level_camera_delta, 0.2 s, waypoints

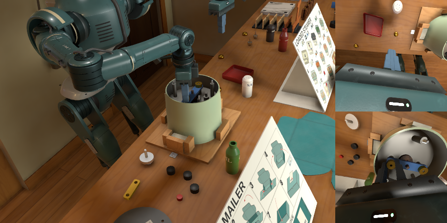R 2 593 873, 0 100 0, 7 0 100, 22. L 162 504 1183, 0 100 1, -63 0 -77, 0. Base. Camera 761, -6 60 80, 100 10 0

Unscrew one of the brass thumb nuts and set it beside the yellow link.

R500498500499447499478 L500500500500500500501 B500500500
